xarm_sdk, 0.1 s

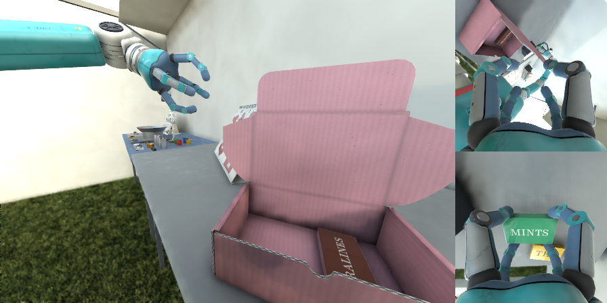R 367 -633 53, 0 0 -100, -5 -100 0, 68, tips 0 -42 123, 41 0 123, 0 39 123, -38 0 123. L 483 135 265, -8 -88 -48, 99 -10 2, 52, tips 0 33 123, 33 0 123, 0 -33 123, -33 0 123. Base. Head 10 14. Camera 170 17 225, 95 17 -25, 18 -98 0
right.set_servo_cartesian([367.1, -633.1, 53.2, 180.0, 0.1, -3.1])
right.set_gripper_position(455)
right.move_thumb(0.0, -42.3, 123.0)
right.move_index(41.1, 0.0, 123.0)
right.move_middle(0.0, 38.6, 122.8)
right.move_ring(-37.6, 0.0, 122.8)
left.set_servo_cartesian([482.8, 135.5, 264.8, 178.0, 61.6, 82.4])
left.set_gripper_position(352)
left.move_thumb(0.0, 32.9, 123.0)
left.move_index(32.9, 0.0, 123.0)
left.move_middle(0.0, -32.7, 123.1)
left.move_ring(-32.8, 0.0, 122.9)
base.move(0.0, 0.0, 0.0)
head.move(10.2, 14.4)

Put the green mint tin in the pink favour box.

right.set_servo_cartesian([367.8, -591.1, 84.5, 179.5, 0.7, -1.8])
right.set_gripper_position(354)
right.move_thumb(0.0, -33.0, 121.3)
right.move_index(24.8, 0.0, 120.1)
right.move_middle(0.0, 22.6, 119.2)
right.move_ring(-22.6, 0.0, 119.6)
left.set_servo_cartesian([483.1, 135.6, 264.7, 178.0, 61.6, 82.4])
left.set_gripper_position(355)
left.move_thumb(0.0, 33.5, 123.0)
left.move_index(33.2, 0.0, 123.1)
left.move_middle(0.0, -33.5, 123.2)
left.move_ring(-32.4, 0.0, 122.8)
